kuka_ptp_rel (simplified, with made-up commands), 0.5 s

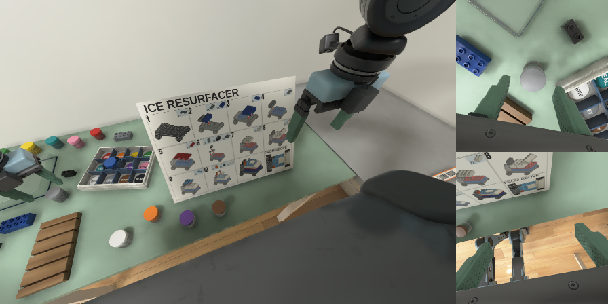R joints 16 131 29 131 126 -72 51, 366 -280 244, 0 0 -100, 0 -100 0, 110. L joints 101 61 -68 91 -101 95 -123, 539 413 71, 0 2 -100, 48 -88 -1, 58. Torso joints 345. Base. Camera 204 -24 477, 57 -20 -80, -33 -95 0

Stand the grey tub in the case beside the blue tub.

L: PTP_REL {A1 -1.99, A2 -0.55, A3 -0.65, A4 -0.94, A5 -1.16, A6 -2.48, A7 -0.32}
